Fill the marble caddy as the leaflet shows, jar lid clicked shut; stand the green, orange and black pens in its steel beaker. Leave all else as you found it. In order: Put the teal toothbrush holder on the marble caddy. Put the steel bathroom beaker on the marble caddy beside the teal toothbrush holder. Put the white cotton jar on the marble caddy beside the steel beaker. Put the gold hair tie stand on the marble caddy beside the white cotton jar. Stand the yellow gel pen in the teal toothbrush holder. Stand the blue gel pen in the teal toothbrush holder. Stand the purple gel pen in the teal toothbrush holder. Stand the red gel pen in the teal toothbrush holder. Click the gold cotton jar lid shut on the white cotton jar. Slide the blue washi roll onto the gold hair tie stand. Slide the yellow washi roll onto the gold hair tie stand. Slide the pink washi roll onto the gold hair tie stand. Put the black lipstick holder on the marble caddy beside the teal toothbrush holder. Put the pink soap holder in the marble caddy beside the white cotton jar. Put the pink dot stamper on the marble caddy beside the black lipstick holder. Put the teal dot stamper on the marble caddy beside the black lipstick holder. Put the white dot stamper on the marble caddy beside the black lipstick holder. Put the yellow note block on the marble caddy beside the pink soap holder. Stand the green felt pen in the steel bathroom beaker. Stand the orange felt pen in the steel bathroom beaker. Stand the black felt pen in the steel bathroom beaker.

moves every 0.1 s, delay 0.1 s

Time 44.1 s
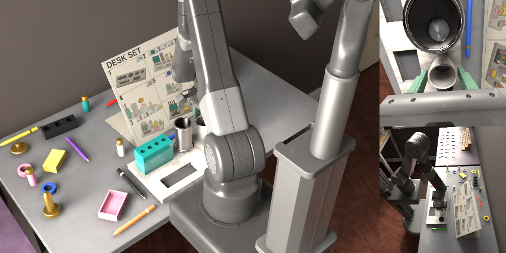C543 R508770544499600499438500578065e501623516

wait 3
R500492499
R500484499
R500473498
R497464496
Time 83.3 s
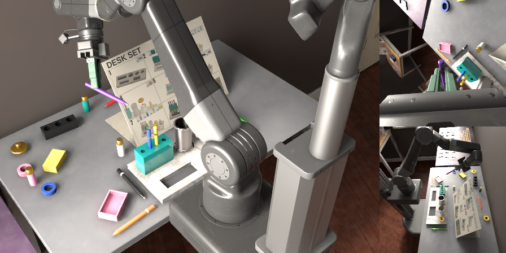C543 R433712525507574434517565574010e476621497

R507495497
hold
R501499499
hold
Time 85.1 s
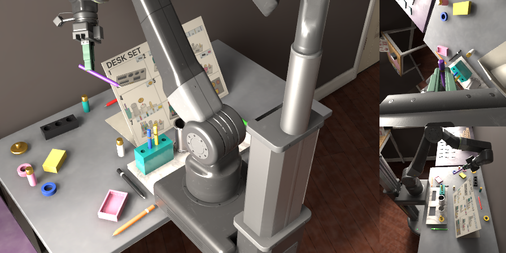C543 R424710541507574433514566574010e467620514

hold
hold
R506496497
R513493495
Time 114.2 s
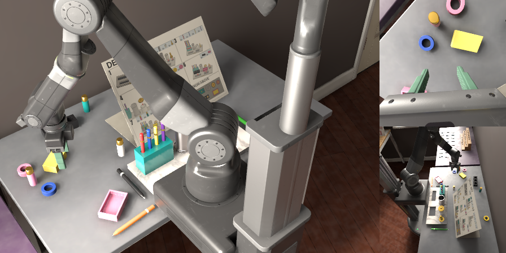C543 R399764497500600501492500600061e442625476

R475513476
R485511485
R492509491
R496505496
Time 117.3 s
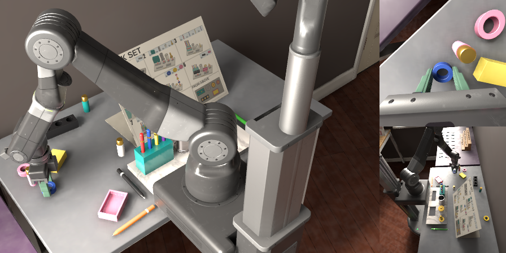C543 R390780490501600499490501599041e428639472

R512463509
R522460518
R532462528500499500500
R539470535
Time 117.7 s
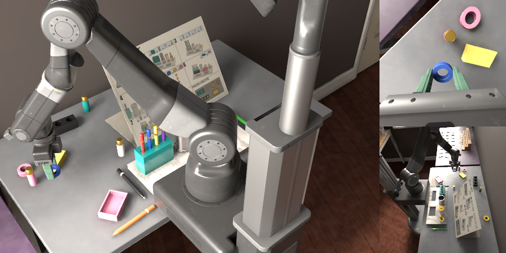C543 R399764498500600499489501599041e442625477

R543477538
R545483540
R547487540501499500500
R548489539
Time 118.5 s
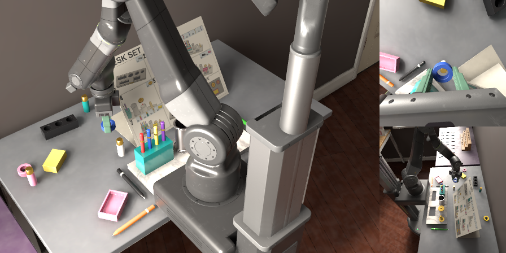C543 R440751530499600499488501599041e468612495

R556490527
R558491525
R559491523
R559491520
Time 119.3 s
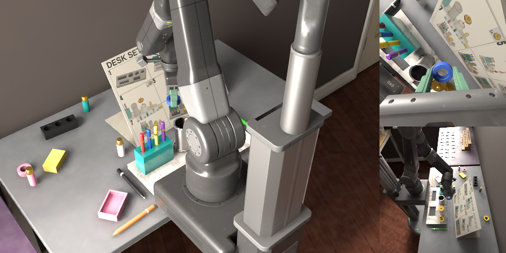C543 R491744548499600500486500599041e496605502

R560500515500499499500
R558507514
R553514513
R540521510
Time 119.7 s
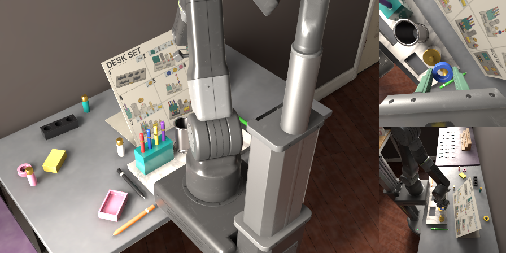C543 R515746554499600500485500599041e506607510

R526524507
R513521504
R505516501
R501509499
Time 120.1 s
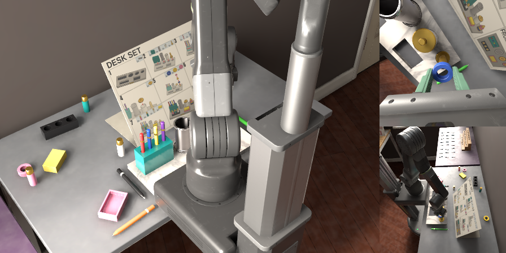C543 R523755556500600500485500599041e509612521

R500503499
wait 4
R499499499
hold
R499500498
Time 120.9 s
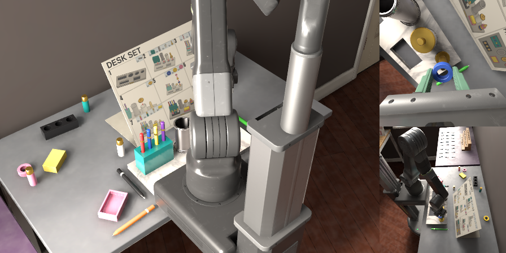C543 R523756556500600500485500599041e509613521

hold
hold
R499505500500500498500
R499512501
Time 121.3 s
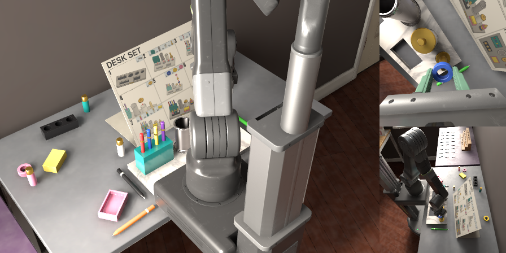C543 R523756556500600500485500599041e509613521

R499519500500500498500
R500522500501500499500
R500524499
R500524499
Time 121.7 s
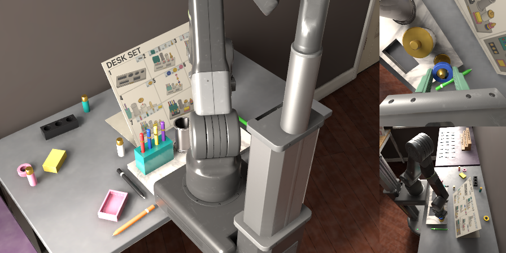C543 R523767556503600500485500599041e507620532

R500522499
R500519499
R500514499
R500509499
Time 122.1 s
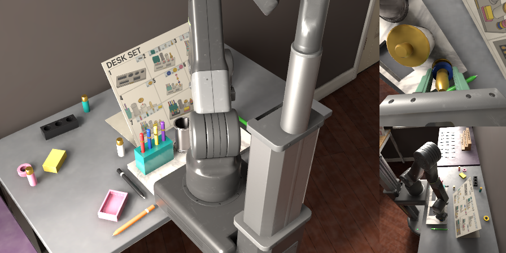C543 R523775556503600500485500599041e506627541

hold
R499501498
hold
R500499499
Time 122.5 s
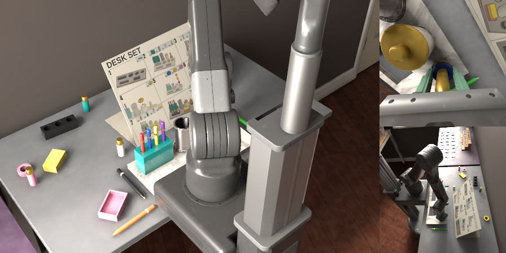C543 R523776556503600500485500599041e506628542

R500499499500500500511
hold
R500500499
hold
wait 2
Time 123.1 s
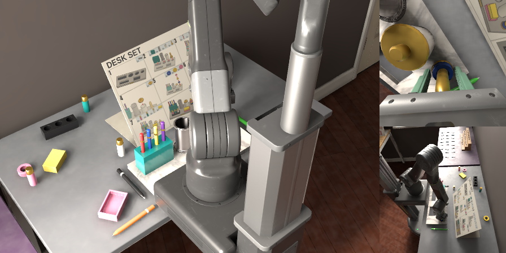C543 R523776556503600500485500599052e506628542

R500498499
R500493499
R500486499
R499475499
R499467499
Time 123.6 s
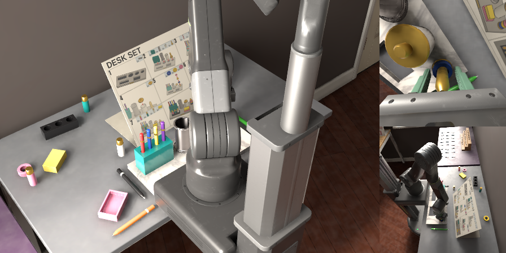C543 R523772556503600500485500599052e506623536

R500463500500499500500
R499461503500497500500
R497457512501495499500
R495453521501492498509
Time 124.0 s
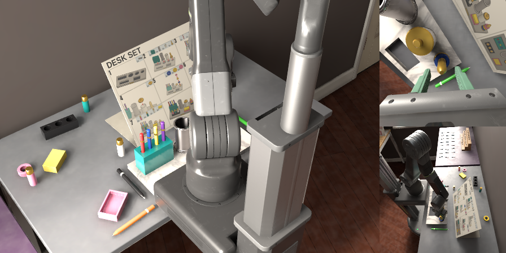C543 R522756558503600501482500598052e508612519

R492453529501490498500
R491455536501489497500
R490458541501488497500
R489460544501488497500
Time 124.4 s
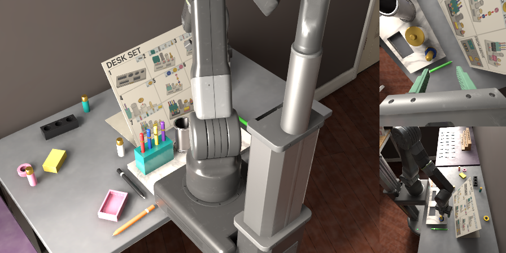C543 R519735572506600503467499595061e507607510

R488463545502488497500
R488464546502488497500
R488466548501489497500
R488467549501490497500
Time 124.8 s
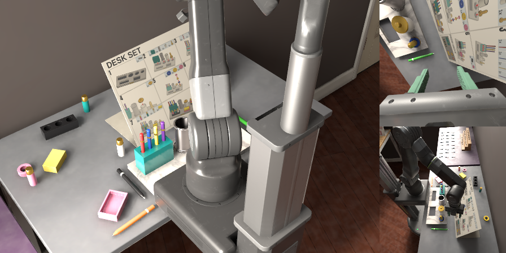C543 R514719592510599507451499587061e504609513

R488470548502491497500
R489473545502493498500
R490481539501495499500
R491490532501496499500
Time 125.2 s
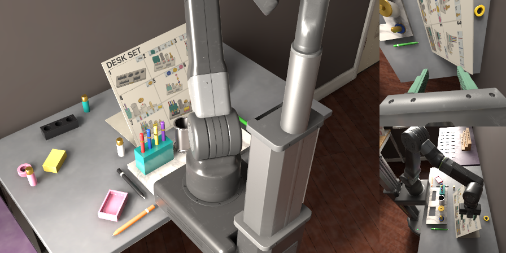C543 R509707613513599509441500580061e502614523

R494500521501497499500
R497505509
R499504502
hold
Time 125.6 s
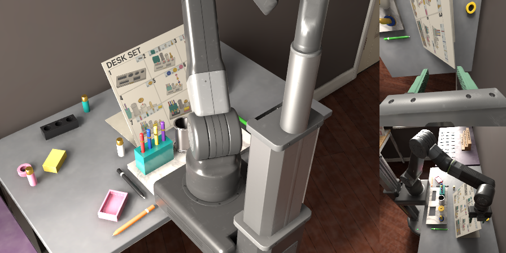C543 R507707621513599510438500578061e500618528

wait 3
R500499498
hold
hold
R500499498 B501500500
B509500500
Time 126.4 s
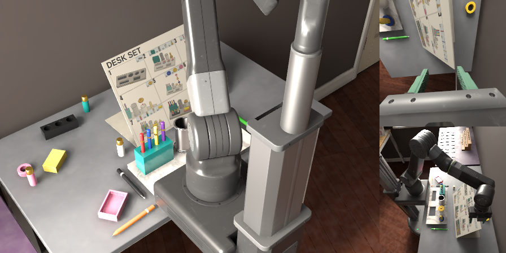C543 R507707621513599510438500578061e500618528

B523501500
B533502500
B532502500
B519501500
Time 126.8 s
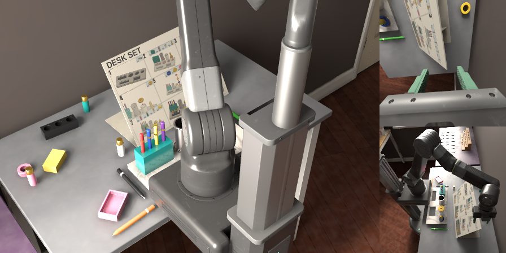C543 R500708629513599511438500578061e492618537

hold
hold
hold
hold
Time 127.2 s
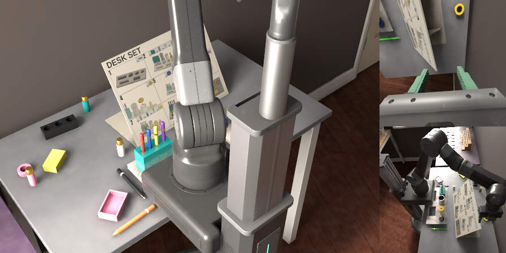C543 R499707630513599511438500578061e492617537

hold
hold
hold
R493498498
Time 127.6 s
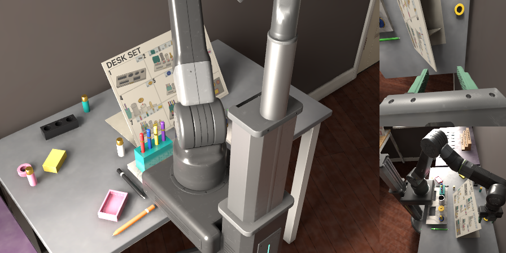C543 R498707631513599510438500578061e492617538

R484500499500501501500
R470507498499502502500
R459515498499503502500
R453524498499505503500
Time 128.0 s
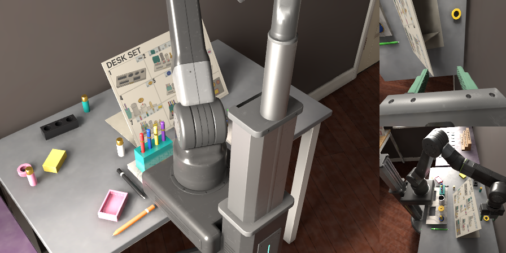C543 R489710631512599509440500580061e487619539

R453532497499506504500
R461543497499507505500
R470551498498508505500
R479557498497508504500
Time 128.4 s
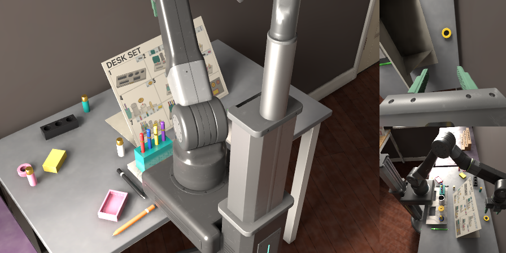C543 R471726630507600506448498585061e478627546

R484559498498508504500
R489559498498508504500
R493557498498508503500
R497550498499506502500
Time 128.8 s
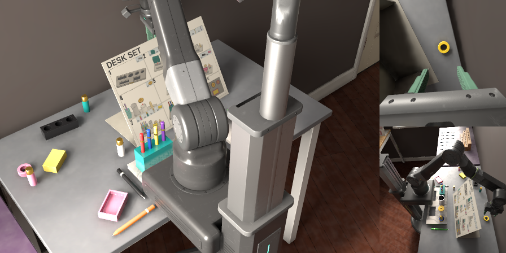C543 R464752630502600501459500591061e473639557

R499539498499504502500
R500526499
R500516499500501501500
R499507499
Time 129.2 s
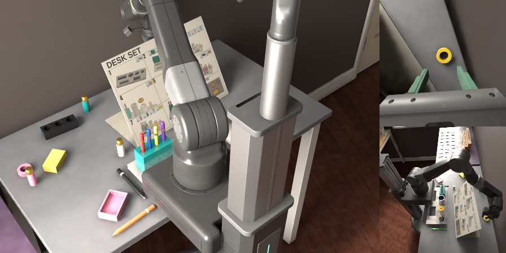C543 R463768630500600500464500593061e472647562

R500501499500501500500
hold
hold
R495502498
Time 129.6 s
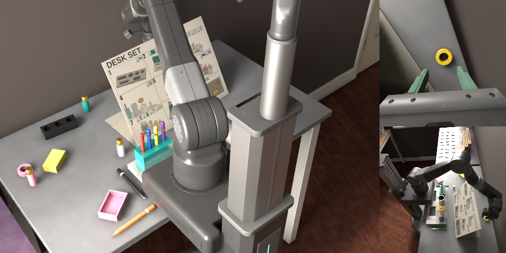C543 R463769630500600500465500594061e472647562

R490504498501499500500
R488505498
R491506498
R495509498
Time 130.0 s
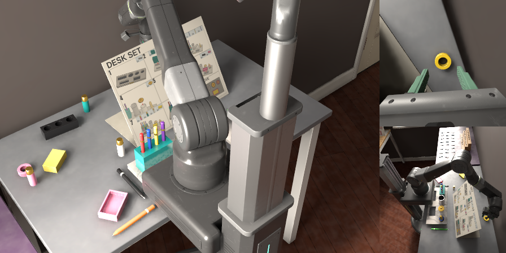C543 R460771630500600500464500593061e469649563

R498512499
R499516499
R500520499
R501517499
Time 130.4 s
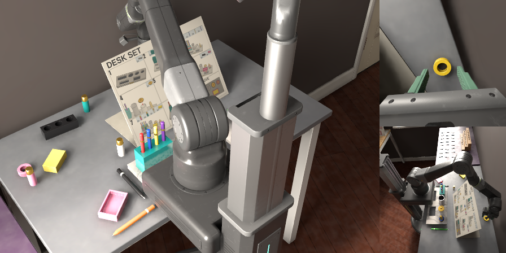C543 R459778629500600500464500593061e468654565

R501511499500500500460
R500506499500500500460
R500503499500500500460
hold
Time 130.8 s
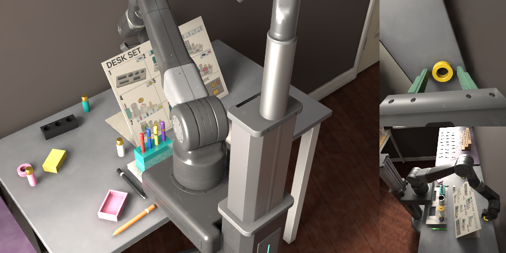C543 R459783630500600500464500593055e467656566

R500499499500500500460
R500499499500500500490
R500499499500500500490
R500499499500500500490
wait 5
R500492499
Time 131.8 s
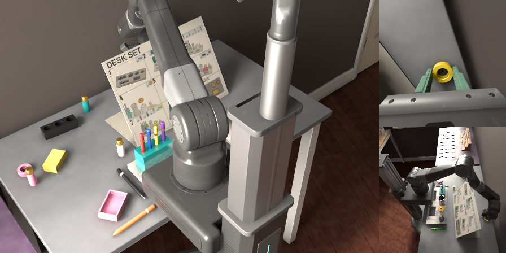C543 R459783630500600500464500593042e467657566

R500484498
R502471496501501501500
R504460494
R505449493501502501500
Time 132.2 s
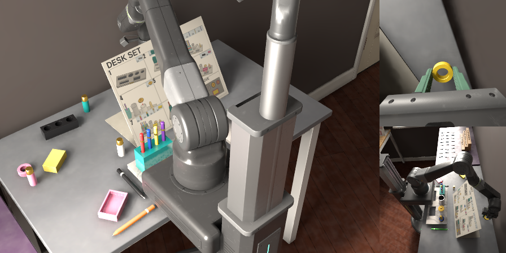C543 R460771629499600501465499594042e470648562

R506442493500503500500
R506439493500503500500
R506439492501502501500
R507438491502502501500
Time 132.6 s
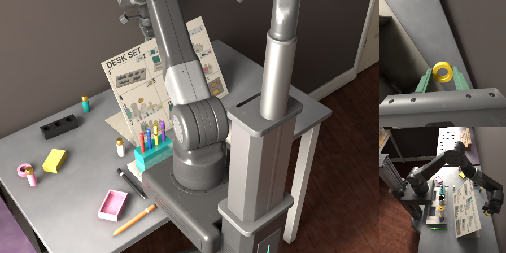C543 R462749626498600502468498595042e474636554

R509438489502503501500
R511440486502503502500
R514443483502503502500
R521450477502503502500
